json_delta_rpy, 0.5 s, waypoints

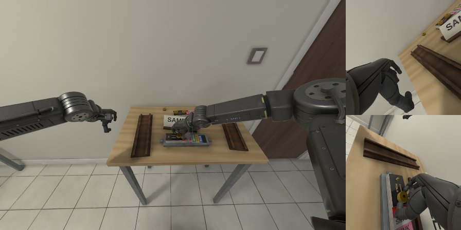R 529 -42 41, 0 0 -100, 66 76 0, 17, tips 14 18 91, 14 60 92, 5 37 62, -8 34 55, -18 33 49. L 520 263 133, 0 0 -100, -100 0 0, 33, tips 13 -8 91, 13 -70 93, 6 -37 62, -9 -34 56, -18 -32 49. Base. Camera 139 -1 507, 77 -2 -64, -2 -100 0

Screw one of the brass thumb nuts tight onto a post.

{"right": {"position": {"x": 0.0, "y": 0.0, "z": -0.1}, "rotation": {"roll": 0.0, "pitch": 0.0, "yaw": -0.1}, "grip": 0.00, "thumb": {"thumb_x": 0.5, "thumb_y": 8.1, "thumb_z": -2.0}, "index": {"index_x": 1.8, "index_y": -10.5, "index_z": -2.8}, "middle": {"middle_x": 0.0, "middle_y": 0.0, "middle_z": -3.0}, "ring": {"ring_x": 0.0, "ring_y": -0.7, "ring_z": -2.4}, "little": {"little_x": 0.8, "little_y": -1.0, "little_z": -0.6}}, "left": {"thumb": {"thumb_x": -0.1, "thumb_y": 0.2, "thumb_z": -0.1}, "index": {"index_x": 0.0, "index_y": 0.0, "index_z": 0.1}, "middle": {"middle_x": 0.0, "middle_y": 0.0, "middle_z": 0.1}, "ring": {"ring_x": -0.1, "ring_y": 0.1, "ring_z": 0.0}, "little": {"little_x": 0.6, "little_y": -0.1, "little_z": -0.8}}, "base": {"forward": 0.1, "left": 0.1, "turn_left": 0.0}}
